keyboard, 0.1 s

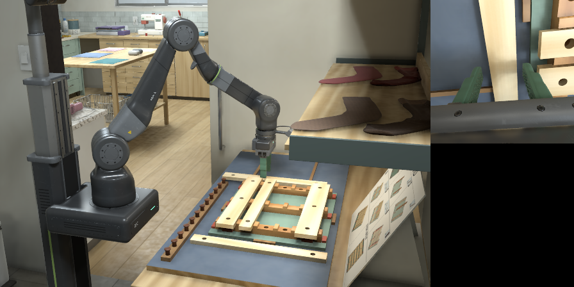R 162 625 1632, 0 100 0, -31 -1 -95, 56. Base. Camera 685, -1 30 95, 100 2 0

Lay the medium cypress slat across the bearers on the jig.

-
